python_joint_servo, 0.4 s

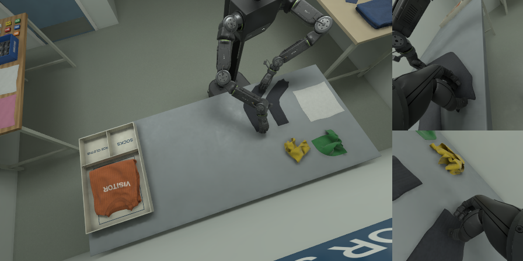R joints 53 37 -62 69 38 -57 46, 648 -270 13, -5 1 -100, 98 -18 -5, 30, tips 12 18 104, 18 60 105, 3 60 105, -10 61 102, -23 63 92. L joints 88 15 -129 112 22 -31 74, 375 -65 14, 2 -4 -100, -39 92 -4, 29, tips 13 -19 104, 17 -61 105, 4 -60 105, -11 -61 102, -23 -63 92. Torso joints 729. Base. Camera 843 -826 1187, -34 12 -93, 51 86 -7
right.servo_j([0.926, 0.642, -1.082, 1.210, 0.655, -0.996, 0.803])
right.gripper.move(0.030)
right.move_thumb(0.012, 0.018, 0.104)
right.move_index(0.018, 0.060, 0.105)
right.move_middle(0.003, 0.060, 0.105)
right.move_ring(-0.010, 0.061, 0.102)
right.move_little(-0.023, 0.063, 0.092)
left.servo_j([1.540, 0.269, -2.248, 1.963, 0.388, -0.539, 1.294])
left.gripper.move(0.029)
left.move_thumb(0.013, -0.019, 0.104)
left.move_index(0.017, -0.061, 0.105)
left.move_middle(0.004, -0.060, 0.105)
left.move_ring(-0.011, -0.061, 0.102)
left.move_little(-0.023, -0.063, 0.092)
torso.move(0.729)
base.move(0.000, 0.000, 0.000)

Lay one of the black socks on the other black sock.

right.servo_j([0.935, 0.632, -1.105, 1.179, 0.670, -0.982, 0.798])
right.move_index(0.018, 0.061, 0.105)
right.move_middle(0.003, 0.061, 0.105)
right.move_little(-0.023, 0.062, 0.092)
left.servo_j([1.520, 0.276, -2.245, 1.952, 0.367, -0.534, 1.294])
left.gripper.move(0.030)
left.move_thumb(0.013, -0.018, 0.105)
torso.move(0.731)
